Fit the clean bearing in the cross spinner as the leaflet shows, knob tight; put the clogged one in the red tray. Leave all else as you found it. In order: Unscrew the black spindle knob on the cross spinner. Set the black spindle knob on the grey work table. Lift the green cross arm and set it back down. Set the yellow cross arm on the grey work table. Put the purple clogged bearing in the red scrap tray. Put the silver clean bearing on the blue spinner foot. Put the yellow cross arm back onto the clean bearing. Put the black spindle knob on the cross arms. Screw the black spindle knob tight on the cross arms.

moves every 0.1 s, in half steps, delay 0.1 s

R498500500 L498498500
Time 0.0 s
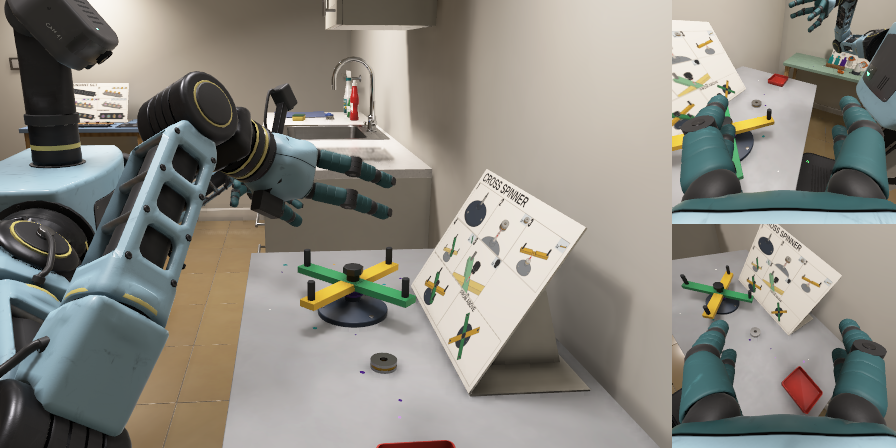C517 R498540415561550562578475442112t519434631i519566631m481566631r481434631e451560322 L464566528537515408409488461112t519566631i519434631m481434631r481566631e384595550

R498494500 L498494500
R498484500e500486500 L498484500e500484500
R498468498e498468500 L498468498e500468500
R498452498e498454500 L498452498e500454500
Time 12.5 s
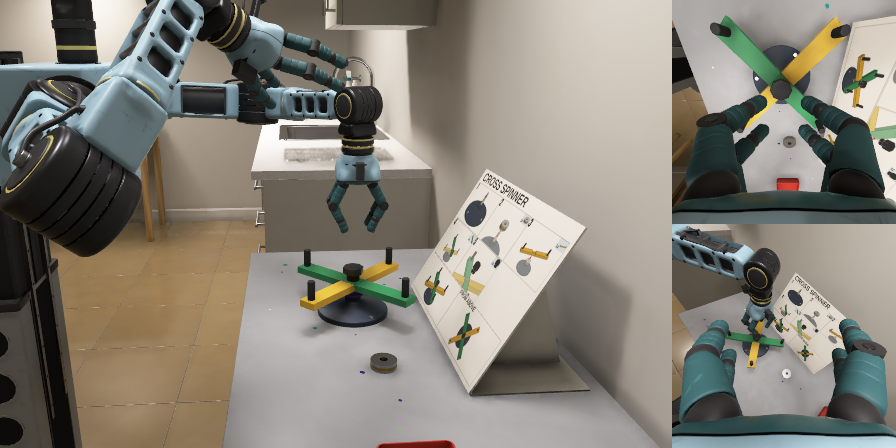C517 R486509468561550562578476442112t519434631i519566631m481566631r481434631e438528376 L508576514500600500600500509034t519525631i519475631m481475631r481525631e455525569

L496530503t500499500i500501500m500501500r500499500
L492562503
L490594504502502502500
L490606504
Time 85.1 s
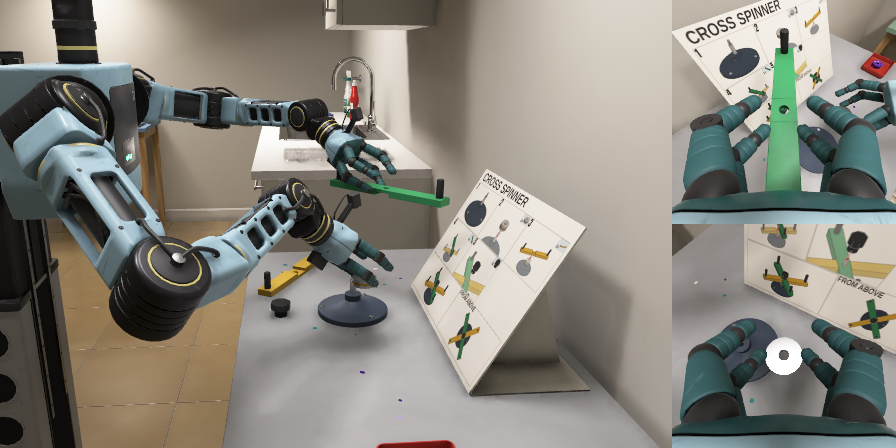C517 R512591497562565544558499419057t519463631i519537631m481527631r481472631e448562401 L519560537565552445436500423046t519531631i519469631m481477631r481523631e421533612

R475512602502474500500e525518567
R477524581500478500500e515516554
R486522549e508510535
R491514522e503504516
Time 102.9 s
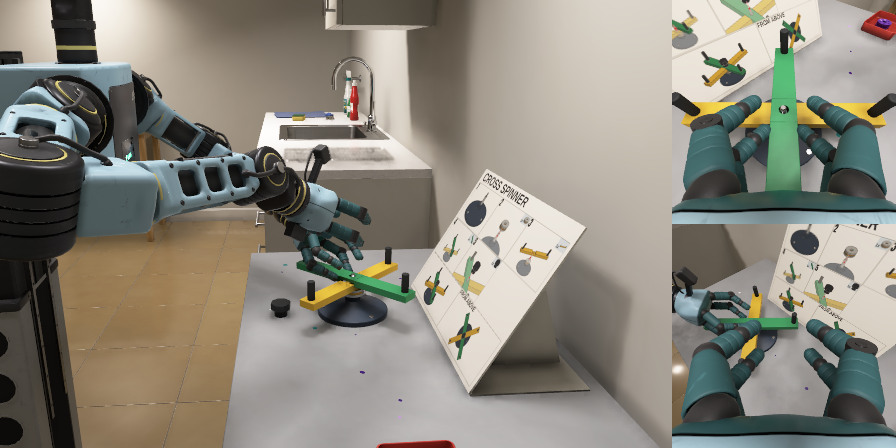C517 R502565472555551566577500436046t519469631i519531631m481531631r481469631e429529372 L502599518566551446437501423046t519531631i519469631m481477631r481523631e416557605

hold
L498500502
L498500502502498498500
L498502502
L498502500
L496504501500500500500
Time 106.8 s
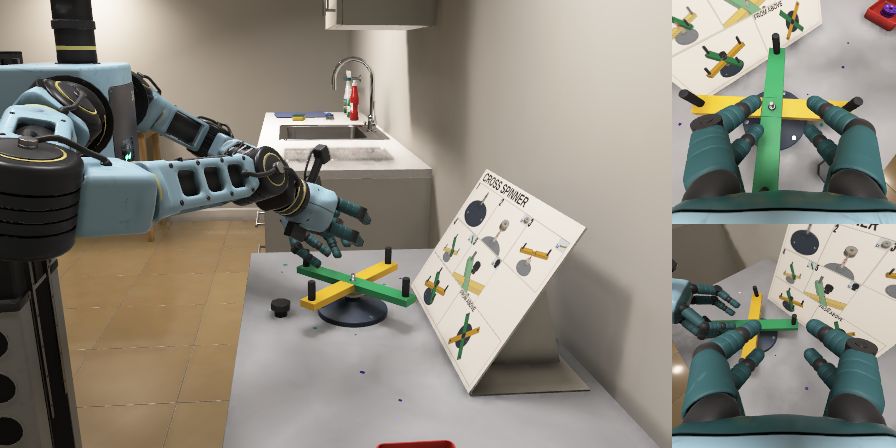C517 R502565472555551566577500436046t519469631i519531631m481531631r481469631e429529372 L494591516561566456441501419046t519531631i519469631m481468632r481532631e420553606

L447504485527490540500
L449516484527490540500
L453526486525490540500e554498450
L457534487525488540500
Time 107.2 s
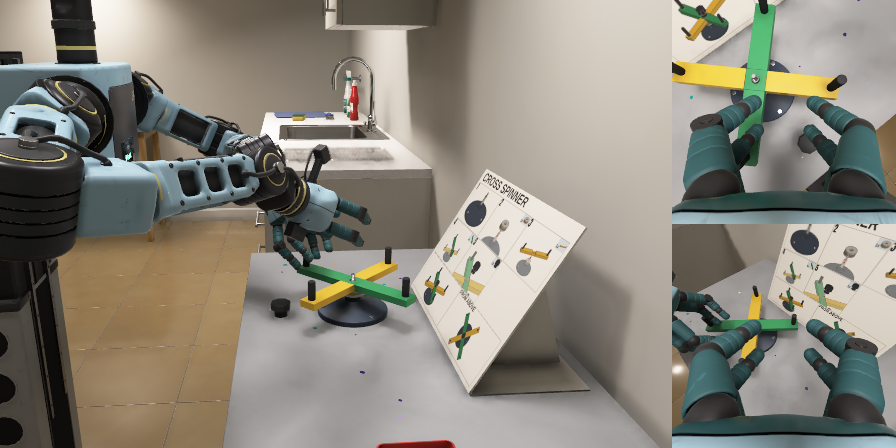C517 R502565472555551566577500436046t519469631i519531631m481531631r481469631e429529372 L485593513546584471446501416046t519531631i519469631m481468632r481532631e428552600

L462538488523488541500
L462540488523488541500
L464540490523490541500
L464540490523490541500
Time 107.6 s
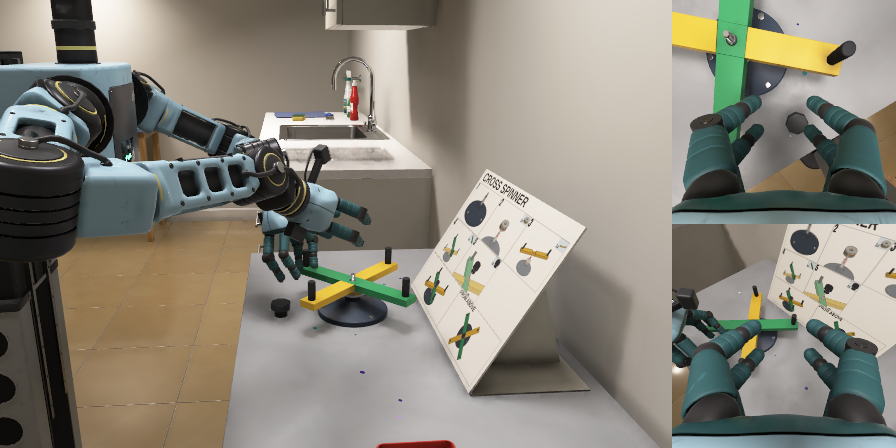C517 R502565472555551566577500436046t519469631i519531631m481531631r481469631e429529372 L479600512526595486451500413046t519531631i519469631m481468632r481532631e436553592

L466540490521490541500
L468538489518490537500
L477526494513492526500
hold
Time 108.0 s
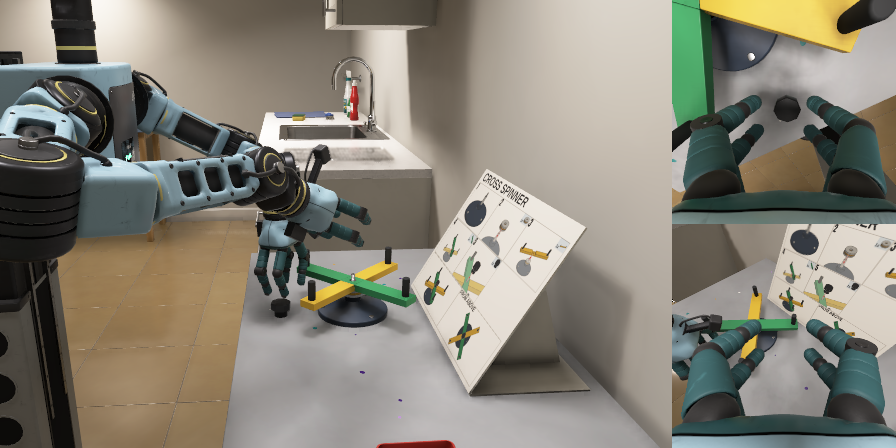C517 R502565471555551566577500436046t519469631i519531631m481531631r481469631e429529372 L473607510504600499456500410046t519531631i519469631m481468632r481532631e441555582

hold
hold
hold
L498500500
L498506500t500497500i500505499m500505499r500496499
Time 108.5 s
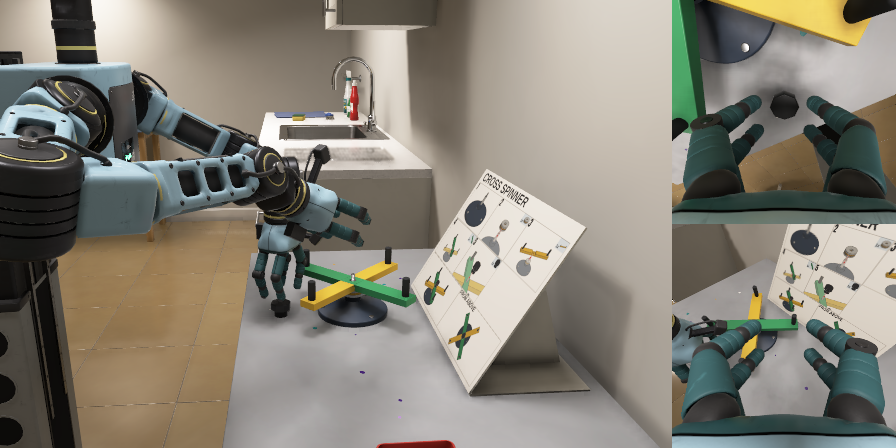C517 R502565472555551566577500436046t519469631i519531631m481531631r481469631e429529372 L472608510500600500458500409046t519531631i519469631m481468632r481532631e441556580

L496518501500496500500t500489498i500518496m500518496r500482496
L494530503500494500500t500496500i500507499m500507499r500493499
L492538503t500487496i500520494m500520494r500480494
L494536503t500503501i500494502m500494502r500506502
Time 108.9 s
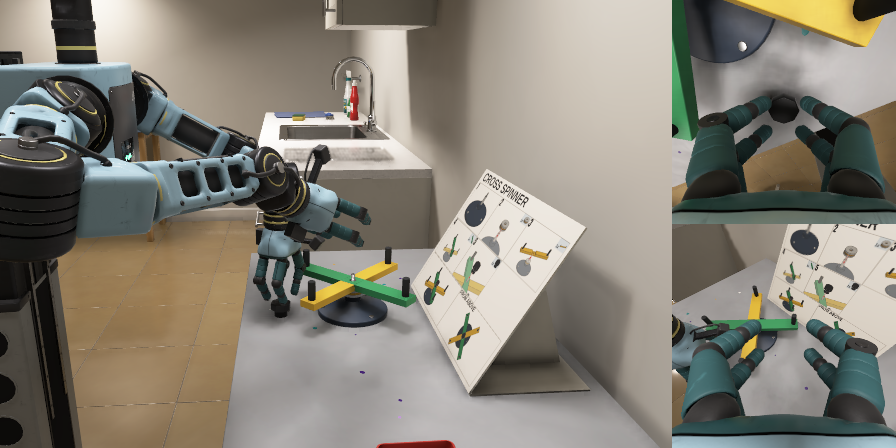C517 R502565471555551566577500436046t519469631i519531631m481531631r481469631e429529372 L471611510500600500460500408029t519524630i519479629m481479630r481521629e441557580

L496532501m500493502
L496522501i500488503
L498514500i500492501
Li500497500e502496502
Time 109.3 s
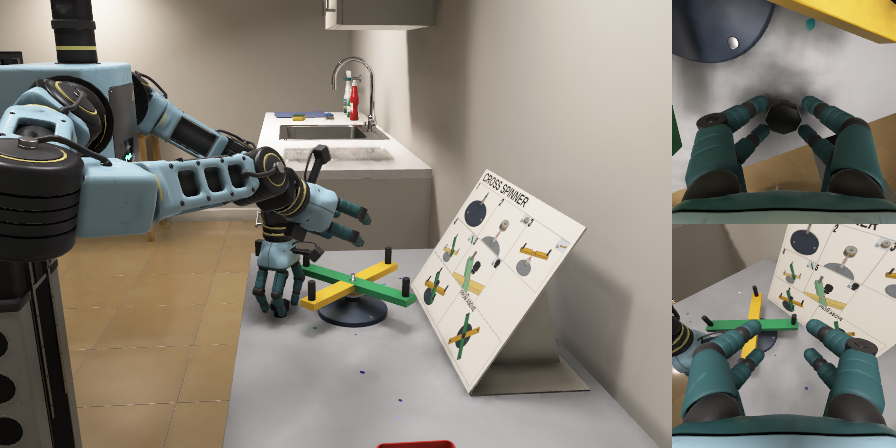C517 R502565471555551566577500436046t519469631i519531631m481531631r481469631e429529372 L471616510500600500460500408035t519526631i519475631m481474631r481526631e440559579

Lm500499500
hold
L498498502
Lt500494500i500506500m500506500r500494500
L496498503t500488500i500512500m500512500r500488500
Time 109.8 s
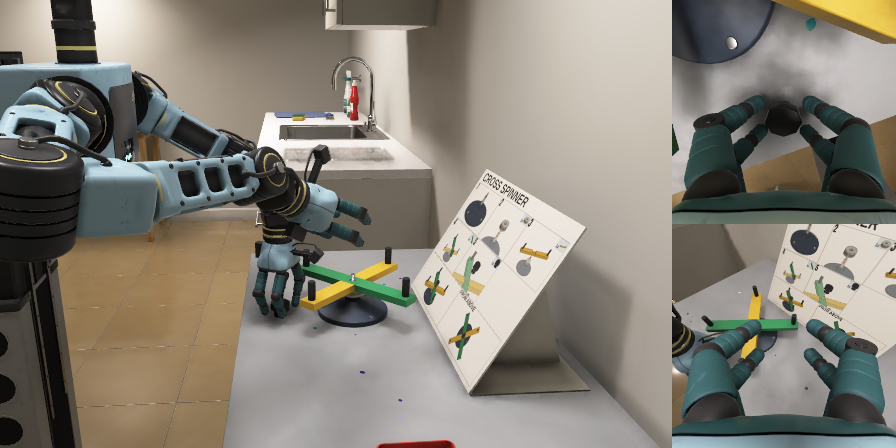C517 R502565471555551566577500436046t519469631i519531631m481531631r481469631e429529372 L471617510500600500460500408038t519527631i519473631m481473631r481527631e440558579

hold
Lt500496499i500506499m500507498r500494498
Lt500490495i500517493m500518492r500483493
L498500502t500481490i500530484m500531483r500470484
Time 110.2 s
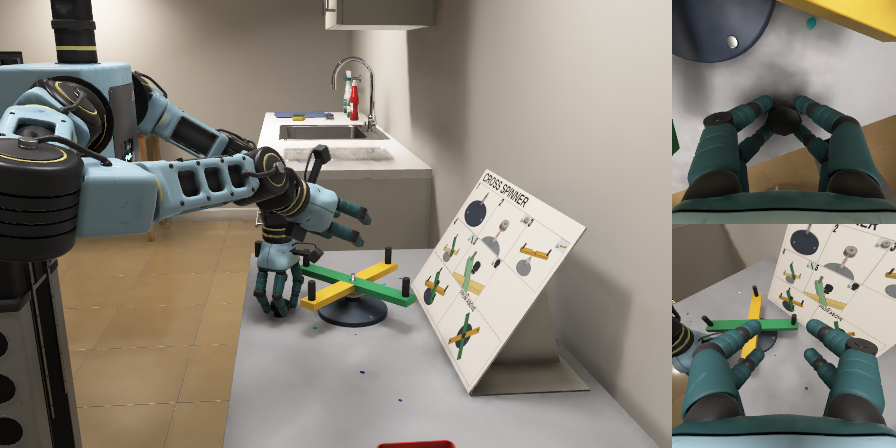C517 R502565471555551566577500436046t519469631i519531631m481531631r481469631e429529372 L471617510500600500460500408021t519518631i519481631m481481632r481519632e440558580

Lt500477488i500534480m500534480r500466480
Lm500534480r500467481
Lt499479490i500529484r500472484
Li500524486m500533480r500477487
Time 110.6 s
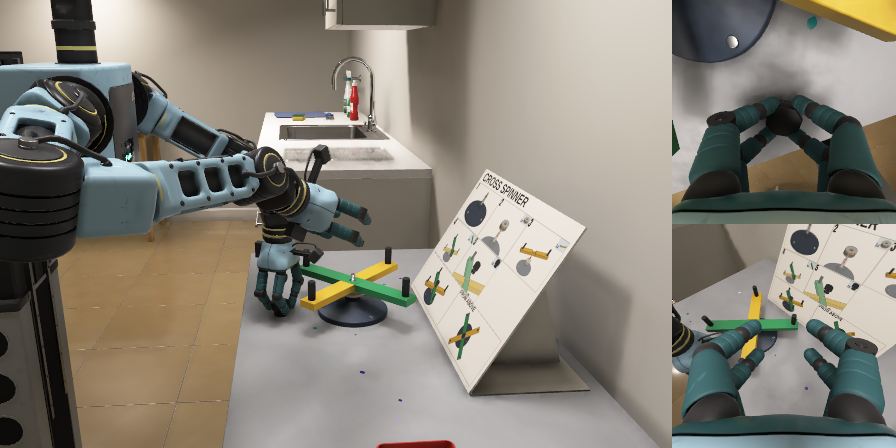C517 R502565471555551566577500436046t519469631i519531631m481531631r481469631e429529372 L471617510500600500460500408009t520515629i519490628m481485630r481509627e440558580

hold
Lr500477486
hold
L498486502
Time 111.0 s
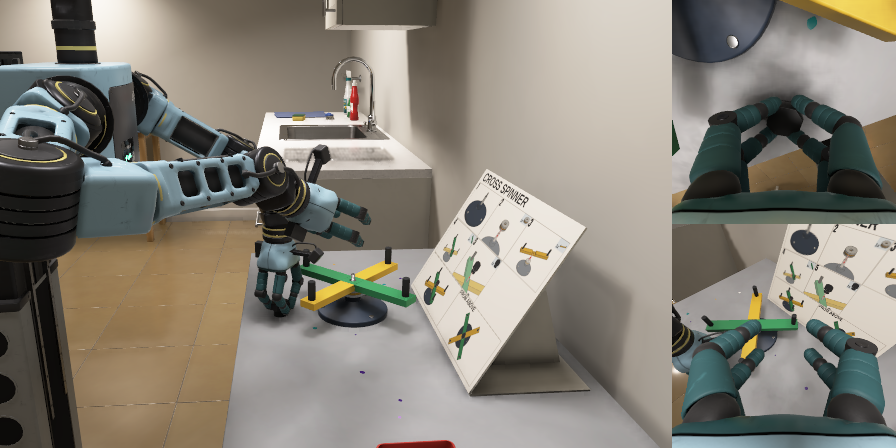C517 R502565471555551566577500436046t519469631i519531631m481531631r481469631e429529372 L471617510500600500460500408009t520515629i519490628m481486629r481509628e440558580

L500466502
L513444504500494500500
L531432505500484500500
L552428507500474500500
